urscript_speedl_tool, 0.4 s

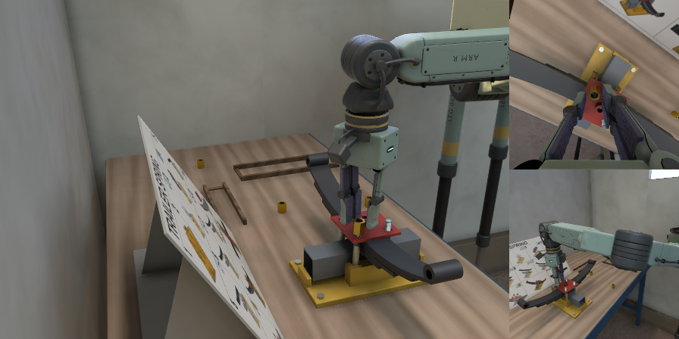R 161 377 699, 1 100 -1, -72 1 69, 27. Base. Camera 515, -1 39 92, 100 3 0

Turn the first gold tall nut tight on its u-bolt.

speedl(in_tool([0.002, 0.009, -0.002, -0.02, 0.00, -2.10]), a=5)
rq_move(198)
set_base([0.000, 0.000, 0.000])
